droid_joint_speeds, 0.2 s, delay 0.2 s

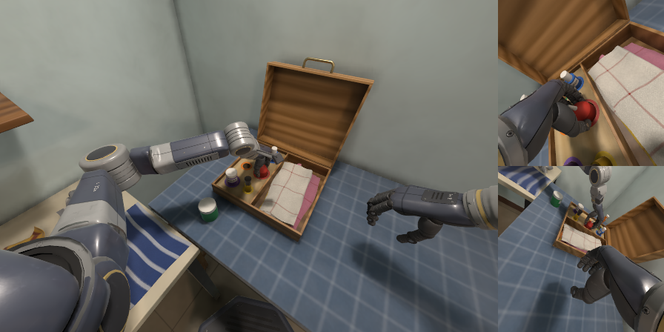R joints 91 85 -66 122 113 -79 -22, 337 -247 163, -1 0 -100, 57 82 0, 41, tips 15 19 124, 21 75 125, 4 75 125, -13 75 122, -27 78 109. L joints 31 80 -86 91 55 -66 44, 558 58 51, -1 0 -100, -94 35 1, 33, tips 15 -21 124, 21 -69 125, 4 -69 124, -12 -64 121, -28 -90 109. Torso joints 470. Base. Head 11 46. Camera 112 15 533, 68 14 -72, 20 -98 0

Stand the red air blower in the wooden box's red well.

[0.00, 0.00, 0.00, 0.00, 0.00, 0.00, 0.00, 0.57, 0.000, 0.000, 0.000, 0.000, 0.000, 0.000, 0.000, 0.000, 0.000, 0.000, 0.000, 0.000, 0.000, 0.000, 0.000, 0.00, 0.01, 0.01, 0.01, 0.01, -0.01, 0.00, 0.63, 0.000, 0.030, 0.000, 0.000, -0.025, 0.001, 0.000, -0.020, 0.001, 0.000, -0.011, 0.000, -0.001, -0.009, -0.005, 0.000, 0.000, 0.000, 0.00, 0.00, 0.00]
